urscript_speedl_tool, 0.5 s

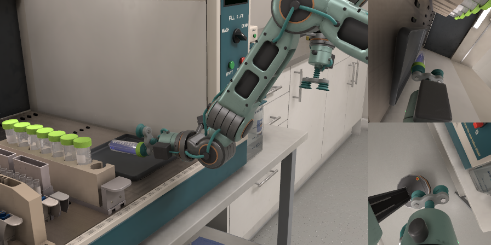R 318 295 1113, -21 93 -31, -70 8 71, 40. L -106 377 990, -87 6 49, -11 -99 -7, 0. Camera 447, -1 32 95, 100 2 0

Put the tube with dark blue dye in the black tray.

speedl(in_tool([0.000, 0.000, 0.000, 0.00, 0.00, 0.00]), a=5) # right
rq_move(0) # right
speedl(in_tool([0.002, -0.026, 0.001, 0.00, 0.00, 0.00]), a=5) # left
rq_move(255) # left
